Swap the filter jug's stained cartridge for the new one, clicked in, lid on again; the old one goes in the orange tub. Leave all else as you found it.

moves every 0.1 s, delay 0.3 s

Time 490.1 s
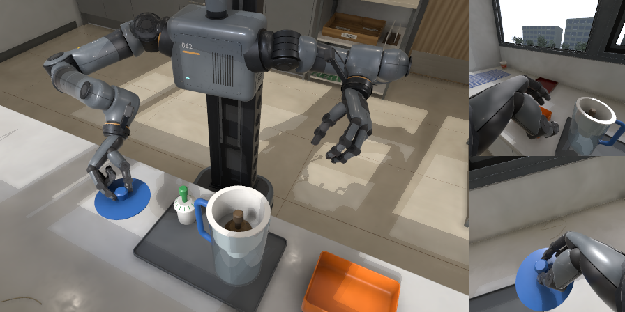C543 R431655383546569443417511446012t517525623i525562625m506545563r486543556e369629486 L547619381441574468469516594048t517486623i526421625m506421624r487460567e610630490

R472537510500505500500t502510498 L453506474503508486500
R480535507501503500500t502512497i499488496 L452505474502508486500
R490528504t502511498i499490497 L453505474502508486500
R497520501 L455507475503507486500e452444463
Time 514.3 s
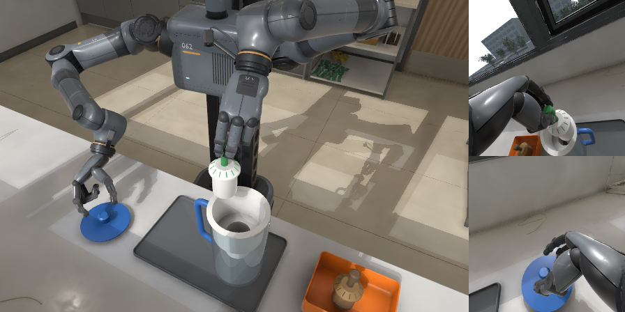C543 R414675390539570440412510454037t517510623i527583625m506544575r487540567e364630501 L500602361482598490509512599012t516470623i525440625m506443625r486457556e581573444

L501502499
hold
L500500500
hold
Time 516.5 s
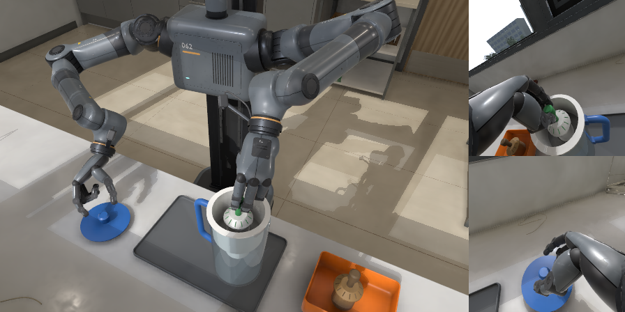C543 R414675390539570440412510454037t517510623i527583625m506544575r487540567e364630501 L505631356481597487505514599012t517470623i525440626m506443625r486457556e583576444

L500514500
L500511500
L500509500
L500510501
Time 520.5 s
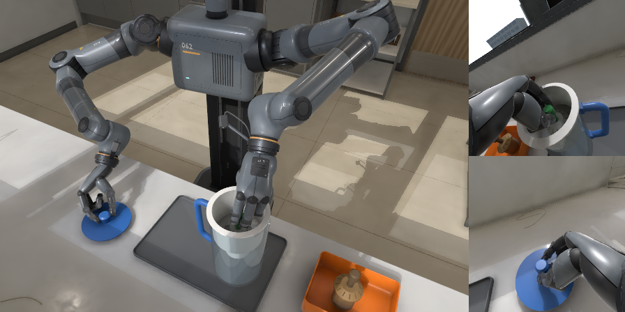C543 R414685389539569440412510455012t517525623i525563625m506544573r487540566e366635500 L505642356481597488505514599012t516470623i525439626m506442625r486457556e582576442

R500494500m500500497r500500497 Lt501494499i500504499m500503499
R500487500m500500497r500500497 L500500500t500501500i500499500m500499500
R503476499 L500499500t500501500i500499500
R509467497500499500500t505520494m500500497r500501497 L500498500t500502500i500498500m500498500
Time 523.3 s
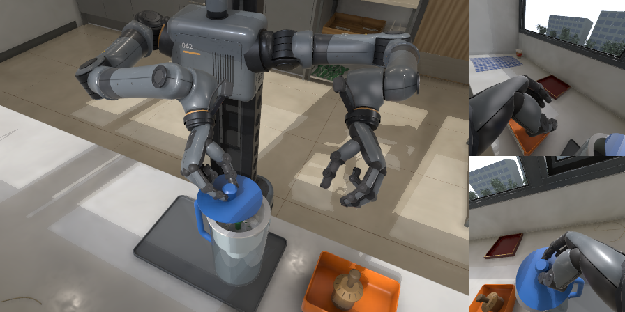C543 R500626360562567460438511422011t516526623i525563624m506545564r486543557e412614447 L551620354439567458443500582034t517478623i526428625m506428625r487460567e609604470

Rt506521494
hold
R499500500
hold
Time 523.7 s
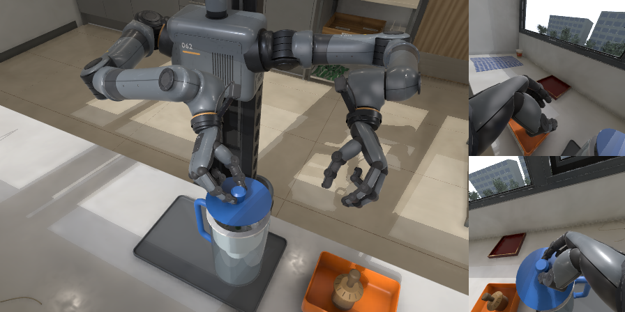C543 R503626358563567460439511421011t516526623i525563624m506545564r486543557e416613446 L551620354439567458443500582034t517478623i526428625m506428625r487460567e609604471

hold
hold
R500504500501500501500
R499509499502500501500
R499510499502500501500
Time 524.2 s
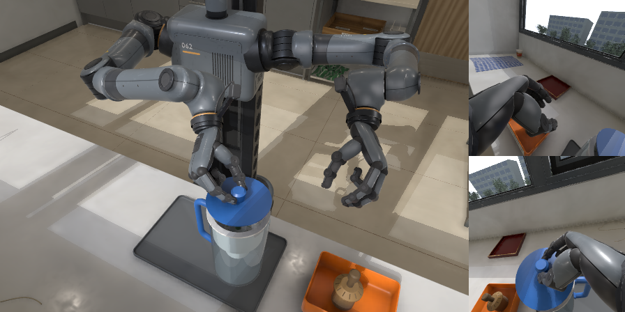C543 R502626358563567460439511422012t517526623i525563624m506545564r486543557e416613446 L551620354439567458443500582034t517478623i526428625m506428625r487460567e609604470

R499509499
R500509500
R500509500
R500508500
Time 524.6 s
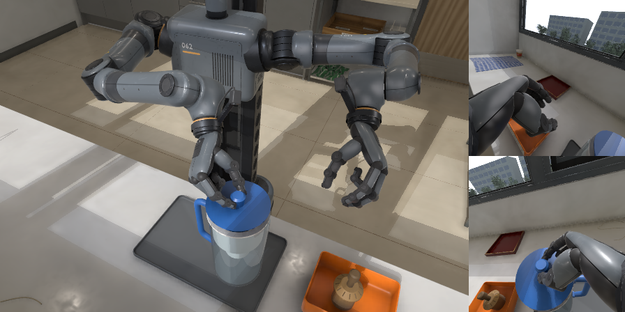C543 R502629358562569462439512422012t517526623i525563624m506545564r486543557e416614446 L551620354439567458443500582034t517478623i526428625m506428625r487460567e609604470

R500506500
R500504501
hold
R500502500
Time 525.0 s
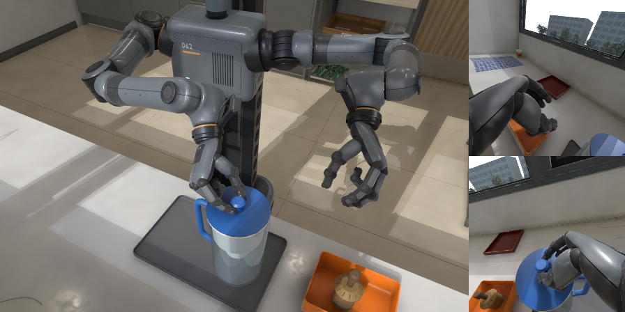C543 R502633358562569462439512422012t517526623i525563624m506545564r486543557e416616446 L551620354439567458443500582034t517478623i526428625m506428625r487460567e609604471

hold
L500500500
hold
Rt503516496i499485495 Lt500503500i500497500m500497500
Rt501505499i499495499 Lt500509500i501491500m500491500
Rt500499500i500501500 Lt500514500i501487500m500486500
R500501499t500499500i500501500 Lt500517500i502484500m500484500
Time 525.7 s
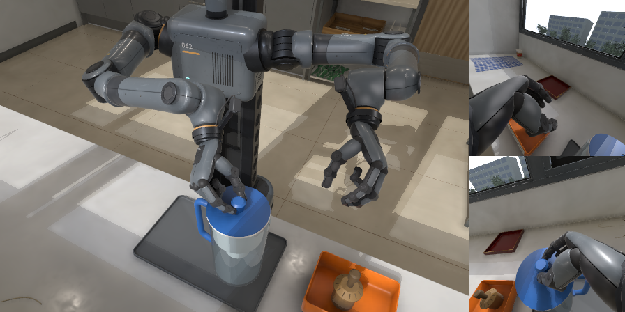C543 R502633358562568462439512422012t517526623i525563624m506545564r486543557e416616446 L551620354439567458443500582034t517478623i526428625m506428625r487460567e609604471

R500499499t500498500i500501500 Lt500518500i502483500m500483500
R500492500t500498500i500502500 Lt500515500i501488500m500486500
R499485501t500495500i500507500m500500502r500499501 Li501492500
R496478503t500490500i501512500m500499505r500499505
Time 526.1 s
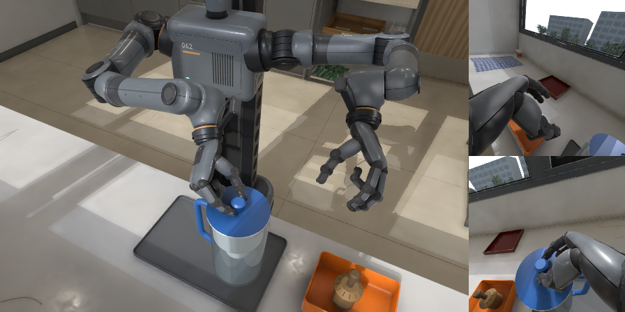C543 R502633358562568462439512422015t517524623i525565625m506545564r486543557e416616446 L551620354439567458443500582067t517495624i527411625m506411625r487460567e609604471

R491475506500499500500t500486500i502516500m500498507r500499505e492494502
R480480512499497500500t500484500i502517500m500499507r500499505e479500506 Le500501500
R468489518497496501500t500484500i502517500m500500506r500499505e464505512
R459495522497496501500t500490500r500499504e455509518
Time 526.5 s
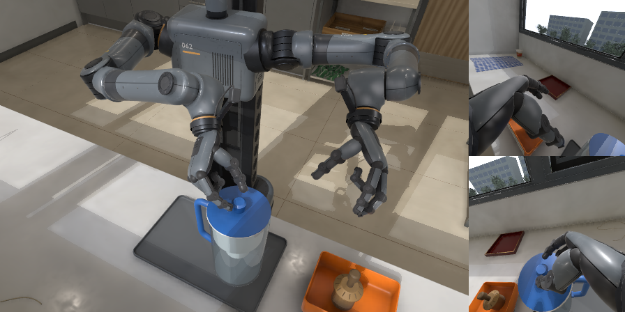C543 R501626358562569462439512422027t517516624i526574625m506544567r487542560e415613446 L551620354439567458443500582090t517507623i528400625m506400625r487460567e609604471

R456495525496496501500r500499503e453508523
R456498527497495502500e454509527
R457498526497495502500e457508530
R461498523497495501500e462508531
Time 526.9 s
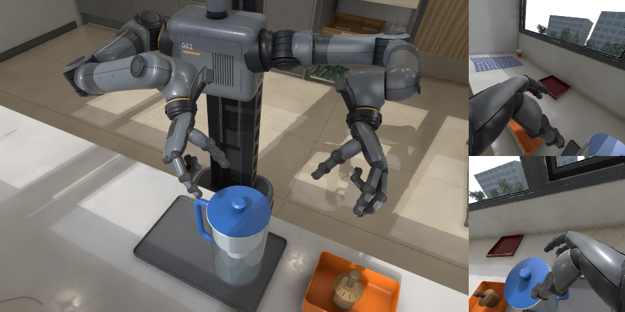C543 R487621366563568462443507418053t517499624i528593625m506543574r487541566e402615450 L551620354439567458443500582090t517507623i528400625m506400625r487460567e609605471

R467498520498496501500e470507528
R476499514498497501500
R485500509
R493500504500499500500
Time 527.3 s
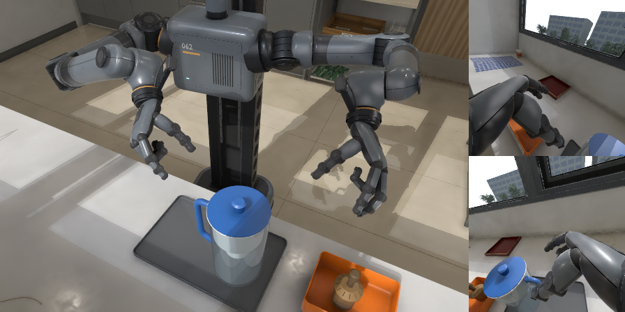C543 R470620377564567463448502414054t517498624i528594625m506544574r487540567e384618463 L551620354439567458443500582090t517507623i528400625m506400625r487460567e609605470

R497500501
hold
R499500500
hold
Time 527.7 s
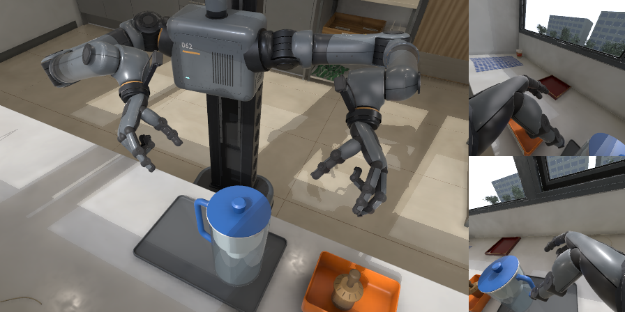C543 R464620380565567463450500413054t517498624i528594625m506544574r487540567e378620470 L551620354439567458443500582090t517507623i528400625m506400625r487460567e609604471

hold
hold
hold
hold
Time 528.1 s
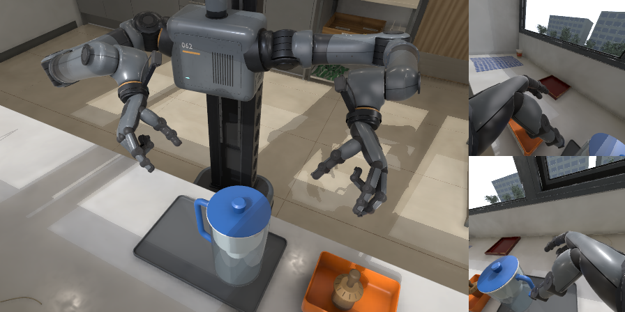C543 R464620380565567463450500413054t517498624i528594625m506544574r487540567e378620470 L551620354439567458443500582090t517507623i528400625m506400625r487460567e609604471

hold
hold
hold
hold
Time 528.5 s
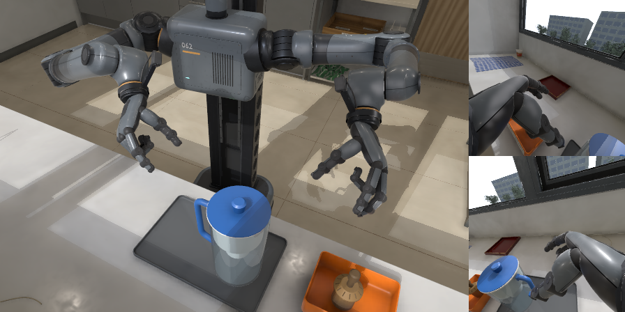C543 R464620380565567463450500413054t517498624i528594625m506544574r487540567e378620470 L551620354439567458443500582090t517507623i528400625m506400625r487460567e609604471

done
